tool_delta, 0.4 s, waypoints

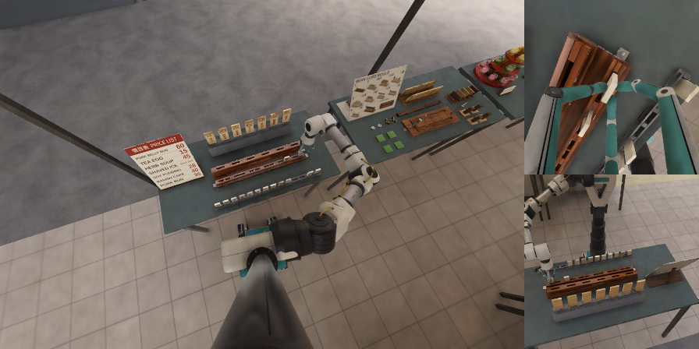R 269 1057 574, 0 100 0, 33 0 -95, 14, tips 0 -14 200, 12 6 200, -11 6 200. Base. Camera 1158, 0 93 36, 100 0 0

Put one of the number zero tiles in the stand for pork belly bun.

R501499503501500500486t500503499i499498499m501498500 B500500500
